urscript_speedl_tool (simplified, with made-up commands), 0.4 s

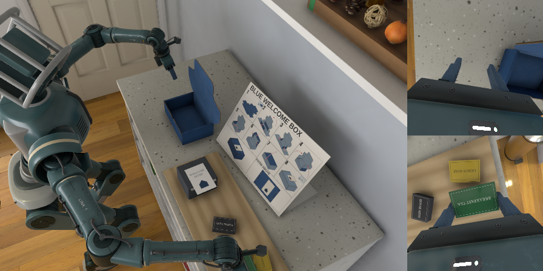R 120 1024 330, 33 94 10, 34 -1 -94, 87. L -148 970 1193, 23 97 10, 41 0 -91, 60. Base. Camera 1093, 0 77 64, 100 0 0

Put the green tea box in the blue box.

right: speedl(in_tool([0.097, -0.235, -0.075, 0.01, 0.00, -0.02]), a=5)
right: rq_move(79)
left: speedl(in_tool([0.000, 0.000, 0.000, 0.00, 0.00, 0.00]), a=5)
left: rq_move(116)
set_base([0.000, 0.000, 0.000])
